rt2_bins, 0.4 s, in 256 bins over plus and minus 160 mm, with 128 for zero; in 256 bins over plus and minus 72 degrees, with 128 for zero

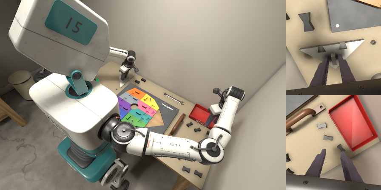R 486 -519 138, 0 0 -100, 75 -66 0, 44. L 551 206 27, -1 31 -95, -100 -1 0, 28. Base. Camera -118 -414 882, 55 34 -76, 58 -81 5

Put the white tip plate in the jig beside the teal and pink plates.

0 128 128 128 128 128 128 167 128 128 128 128 128 128 255 128 128 128
